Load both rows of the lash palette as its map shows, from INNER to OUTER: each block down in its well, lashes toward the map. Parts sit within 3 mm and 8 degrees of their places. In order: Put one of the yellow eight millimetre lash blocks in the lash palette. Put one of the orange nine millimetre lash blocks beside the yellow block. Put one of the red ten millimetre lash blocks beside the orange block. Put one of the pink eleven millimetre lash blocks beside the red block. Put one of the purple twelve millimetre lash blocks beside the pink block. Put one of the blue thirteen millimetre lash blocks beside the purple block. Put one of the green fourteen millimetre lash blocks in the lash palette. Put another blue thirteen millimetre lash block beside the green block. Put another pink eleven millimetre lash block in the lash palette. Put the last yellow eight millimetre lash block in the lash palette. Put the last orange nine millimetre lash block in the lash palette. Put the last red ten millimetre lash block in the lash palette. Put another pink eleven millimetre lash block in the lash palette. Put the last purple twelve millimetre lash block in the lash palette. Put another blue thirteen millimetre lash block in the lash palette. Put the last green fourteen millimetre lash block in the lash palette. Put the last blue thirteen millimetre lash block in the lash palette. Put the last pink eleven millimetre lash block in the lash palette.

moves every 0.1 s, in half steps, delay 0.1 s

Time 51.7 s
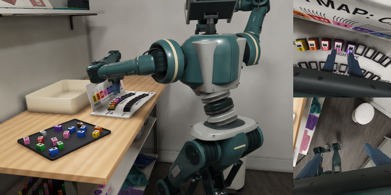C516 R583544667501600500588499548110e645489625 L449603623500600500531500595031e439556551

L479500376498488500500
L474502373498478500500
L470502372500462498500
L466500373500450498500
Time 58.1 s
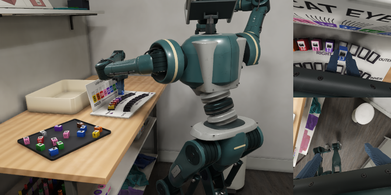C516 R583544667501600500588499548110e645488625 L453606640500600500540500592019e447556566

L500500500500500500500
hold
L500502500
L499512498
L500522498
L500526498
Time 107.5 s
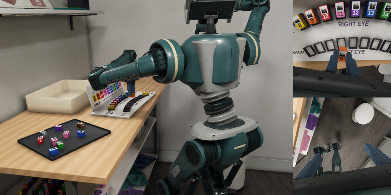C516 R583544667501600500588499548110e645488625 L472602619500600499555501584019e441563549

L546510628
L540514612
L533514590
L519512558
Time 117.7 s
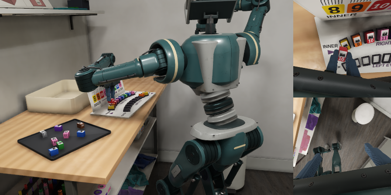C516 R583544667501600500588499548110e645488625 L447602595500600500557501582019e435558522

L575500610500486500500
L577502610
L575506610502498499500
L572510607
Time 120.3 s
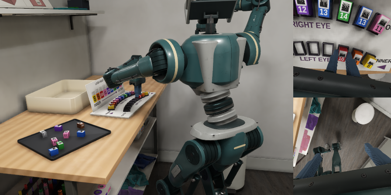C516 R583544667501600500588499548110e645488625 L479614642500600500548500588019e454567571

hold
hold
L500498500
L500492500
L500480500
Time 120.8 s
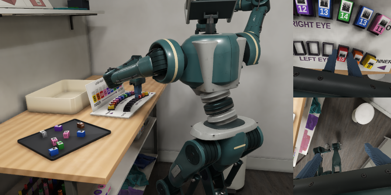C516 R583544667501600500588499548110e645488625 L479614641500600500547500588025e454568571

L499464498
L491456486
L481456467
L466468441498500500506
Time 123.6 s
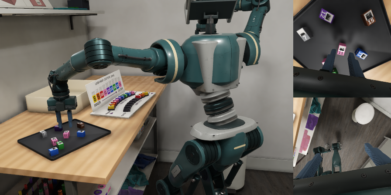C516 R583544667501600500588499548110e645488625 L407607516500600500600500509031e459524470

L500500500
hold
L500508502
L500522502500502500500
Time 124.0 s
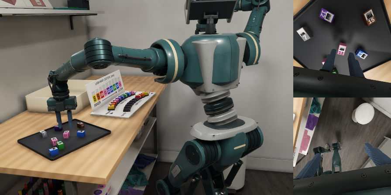C516 R583544667501600500588499548110e645488625 L407607516500600500600500509031e459524470

L498532500
L500532500
L500524500
L500516500
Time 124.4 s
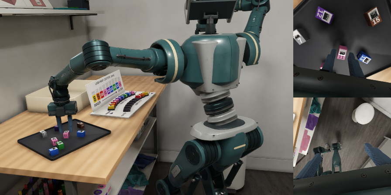C516 R583544667501600500588499548110e645488625 L407613516500600500600500508031e457525471

L500510500
hold
hold
L500500500500500500485
hold
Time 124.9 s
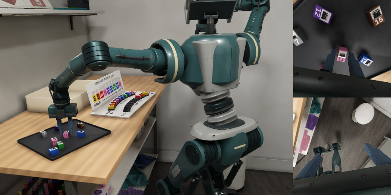C516 R583544667501600500588499548110e645488625 L407615516500600500600500508031e457526472

hold
hold
hold
hold
L500494500500500500496
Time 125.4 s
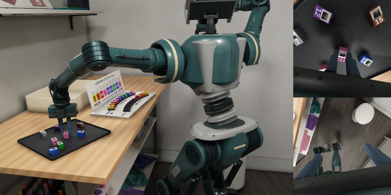C516 R583544667501600500588499548110e645488625 L407615516500600500600500508019e456526472

L500486500
L500470500
L501458502
L509452514500496500500
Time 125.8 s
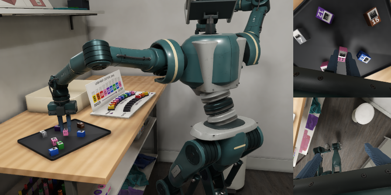C516 R583544667501600500588499548110e645488625 L407611516500600500600500508019e457525471

L517454531500488500500e505500495
L535468562500478500500
L551484588500468500500
L563496609498462500500
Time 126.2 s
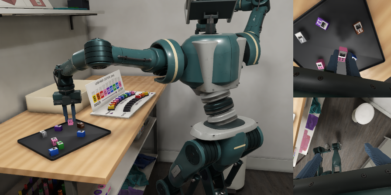C516 R583544667501600500588499548110e645488625 L412603526499600500598501519019e459524470

L568500621500456498500
L572500623500454498500
L572500623500454500500
L571500625500454500500
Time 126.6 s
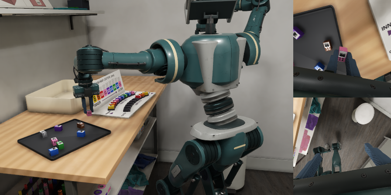C516 R583544667501600500588499548110e645488625 L427602551500600500588500548019e449530479

L571500625500454500500
L571500625500454500500
L571500625502454500500e464578627
L571500625502456500500e477564636
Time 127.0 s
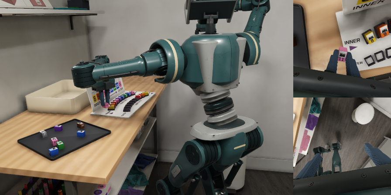C516 R583544667501600500588499548110e645488625 L442602578500600499567501574019e438547500

L571498625500458500500
L573500626500466500500
L573502626502474500500
L571504625502484500500
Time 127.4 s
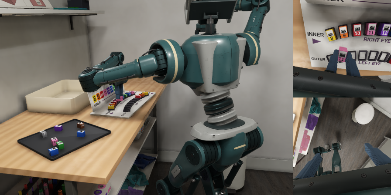C516 R583544667501600500588499548110e645489625 L458603604500600499544501590019e436560530

L570508621
L561514607
L550514587
L532512555
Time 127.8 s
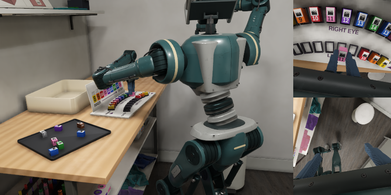C516 R583544667501600500588499548110e645488625 L471605628500600499540501592019e444565558

L516508528
L504504509
hold
hold
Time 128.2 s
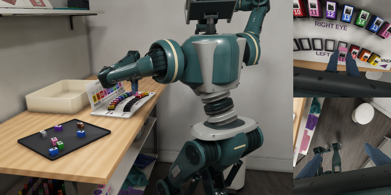C516 R583544667501600500588499548110e645489625 L475606634500600500540500592019e449565565

L498512500e497498495
L498524500
L498526500
L498524500
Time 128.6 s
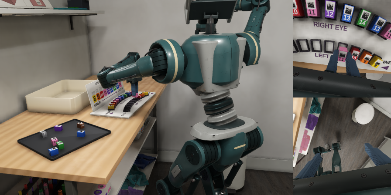C516 R583544667501600500588499548110e645488625 L475609633500600500540500592019e449565564

L500520500
L500518500
L500512500
L500508500
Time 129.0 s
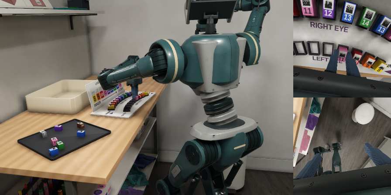C516 R583544667501600500588499548110e645488625 L474613633500600500540500592019e449567564

L500504500
hold
hold
L500502500500498500510
L500502500500498500506
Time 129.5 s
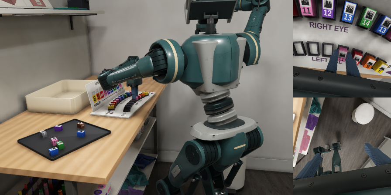C516 R583544667501600500588499548110e645488625 L474614633500600500540500592019e449568564

hold
L500500500
L500498500
L500492500
L500478500500502500500
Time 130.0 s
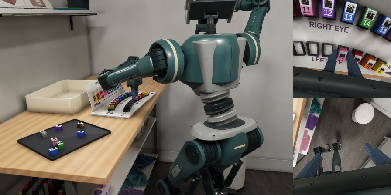C516 R583544667501600500588499548110e645488625 L474614633500600500539500592025e449568564

L499464498
L493456484500510500500
L484458463500524500500
L469468439500542500506
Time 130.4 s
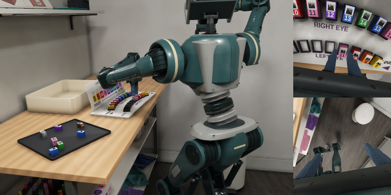C516 R583544667501600500588499548110e645488625 L474607632500600500542500591025e448565563

L455482411500562500500
L443494392498576500500
L436500385498584500500
L432502386498586500500
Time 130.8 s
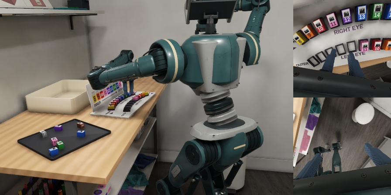C516 R583544667501600500588499548110e645488625 L465603615499600501575500566031e439562546

L428502387498586500500e480460364
L425500388500586500500e494452367
L422500392500588500500e506448370
L418500393498588500500
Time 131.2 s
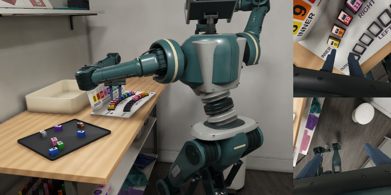C516 R583544667501600500588499548110e645488625 L450603591500600501600500509031e435554518

L415500396498588500500
L412500400500586500500
L408502403500586500500
L405502404500588500500
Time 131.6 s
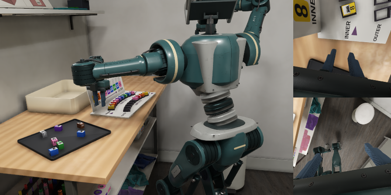C516 R583544667501600500588499548110e645489625 L432603569500600500586500449031e440543494

L402500408500588500500
L401504411500588502500
L399510415501588502500
L405516424502582500500
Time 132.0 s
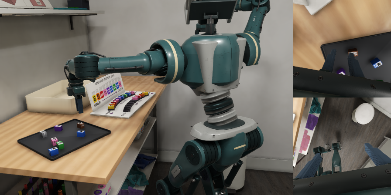C516 R583544667501600500588499548110e645489625 L411603549500600500539500408031e445536484

L416518437500570502500
L441518455500550502500
L467512476500530502500
L486506491500514500500
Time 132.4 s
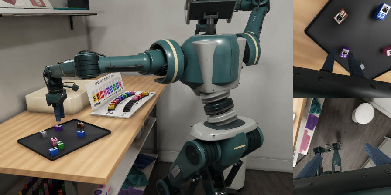C516 R583544667501600500588499548110e645489625 L394606535500600500491500400031e446536483

hold
hold
hold
hold
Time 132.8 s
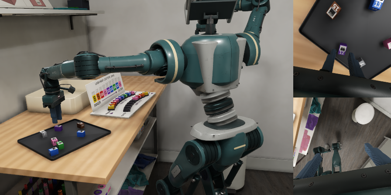C516 R583544667501600500588499548110e645489625 L392607534500600500485500401031e445536484

L500514500
L500528500
L500534500
L500530500
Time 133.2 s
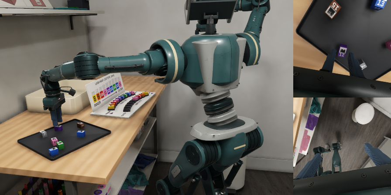C516 R583544667501600500588499548110e645489625 L392611534500600500485500401031e445537484

L500522500
L500514500
hold
hold
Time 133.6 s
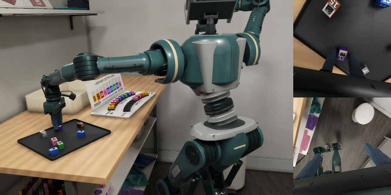C516 R583544667501600500588499548110e645489625 L392615534500600500485500401031e444537485

L500500500500500500485
hold
hold
hold
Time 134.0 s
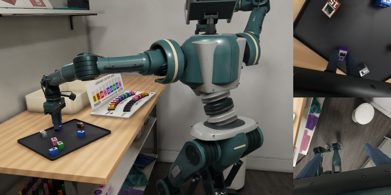C516 R583544667501600500588499548110e645489625 L392615534500600500485500401020e444538485

hold
L500500500500500500496
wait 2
L500496500
L500488500
L500470500
L504456501500498500500
L512448511500488502500
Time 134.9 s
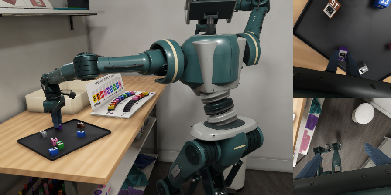C516 R583544667501600500588499548110e645489625 L392612534500600500485500401019e445537485

L526448522500474500500
L553458547500450500500
L577470567498428500500
L588480580499416498500
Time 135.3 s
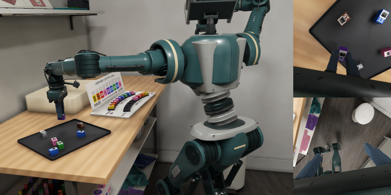C516 R583544667501600500588499548110e645489625 L398602539500600500505500400019e446535483

L591486587500410498500
L590490589500408498500
L588492588500408500500
L587494592500408500500
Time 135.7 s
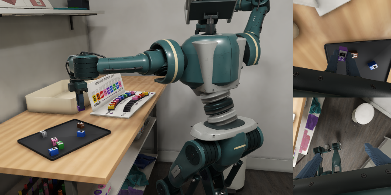C516 R583544667501600500588499548110e645489625 L417598557500600500563500422019e443538487

L588496597500406498500e466544576
L588498598500406498500e469544589
L586500600500406500500
L585504602500404500500
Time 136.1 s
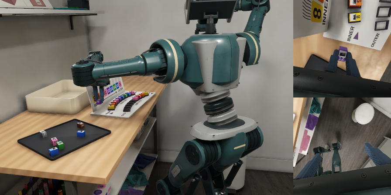C516 R583544667501600500588499548110e645488625 L436597577500600500598500478019e437547502

L586506608500400500500
L587510613500396498500
L586518616500396498500
L582524616502398500500
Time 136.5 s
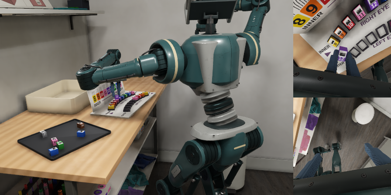C516 R583544667501600500588499548110e645488625 L454599600500600500588500547019e435557529

L571528601502410500500
L557528581502428500500e535520586
L535522553500454500500
L516512528502476500500
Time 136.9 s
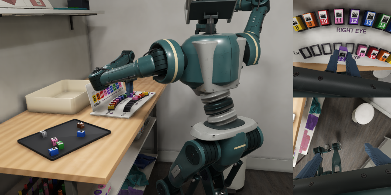C516 R583544667501600500588499548110e645488625 L469604621500600499542501591019e442564553

L504506509502490499500
hold
hold
hold
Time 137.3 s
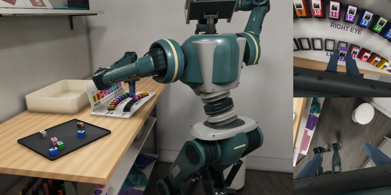C516 R583544667501600500588499548110e645488625 L472606625500600500531500595019e444565556

L500510500
L499520498
L499524498
L500522500
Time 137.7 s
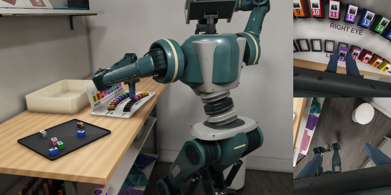C516 R583544667501600500588499548110e645488625 L471609625500600500532500595019e444566556

L500520500
L500516500
L500512500
L500510500
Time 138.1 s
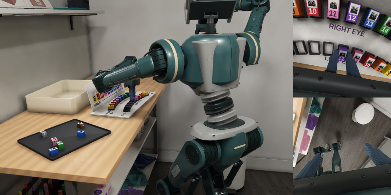C516 R583544667501600500588499548110e645488625 L471613625500600500532500595019e445568555

hold
hold
L500502500500500500510
L500502500500500500506
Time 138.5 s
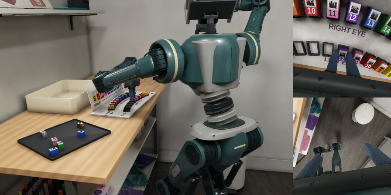C516 R583544667501600500588499548110e645488625 L471613625500600500532500595020e445568555

hold
hold
L500498500
L500494500
L500486500
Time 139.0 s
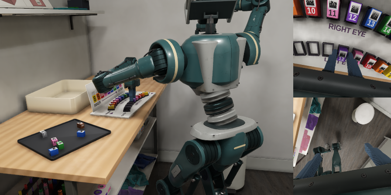C516 R583544667501600500588499548110e645488625 L471614625500600500532500595025e445568555

L499472498500502500500
L497458493500506500500
L489454475500520500500
L478460452500538500506
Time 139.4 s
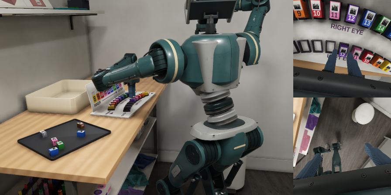C516 R583544667501600500588499548110e645488625 L471607624500600501535499594025e444566555

L463476422500562500500
L454490397500582500500
L448500381498594500500
L445500376498598501500
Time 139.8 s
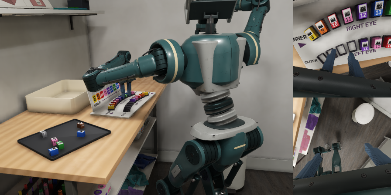C516 R583544667501600500588499548110e645488625 L463602606500600501575499566031e438562540

L445502376500600500500
L445500376500602500500
L446500377498600500500
L448500381498598500500
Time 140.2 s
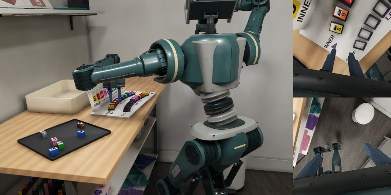C516 R583544667501600500588499548110e645488625 L451602579500600501600500499031e436552509

L447500385500594500500
L449500385500592500500e560422393
L450500388500592500500
L450502390500590500500
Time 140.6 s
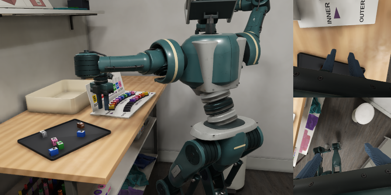C516 R583544667501600500588499548110e645488625 L440602555500600500577500436031e445535484

L450504390500590502500
L450508390500590500500
L453514395500588500500e555472457
L456520406500580500500e542486469
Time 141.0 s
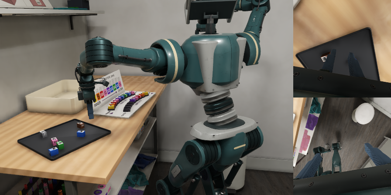C516 R583544667501600500588499548110e645488625 L429603531500600500523500403031e459523470

L464520424500564502500e530494478
L478514452500540502500
L489506477500520500500
L496502493500508500500
